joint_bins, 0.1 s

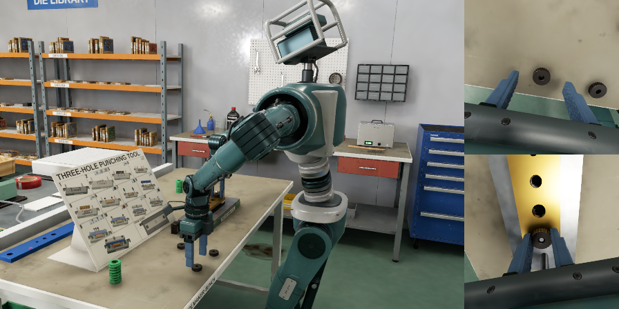R joints 69 29 -93 109 -112 83 163, 374 -72 72, 0 0 -100, 99 15 0, 27. L joints 71 96 -112 127 -117 57 38, 238 398 43, 0 0 -100, -3 -100 0, 68. Torso joints 470. Base. Camera -210 1334 561, 34 -92 -21, -94 -35 2

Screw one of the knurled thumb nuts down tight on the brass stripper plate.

131 128 124 129 129 124 87 88 128 128 128 128 128 128 128 157 128 128 128 128
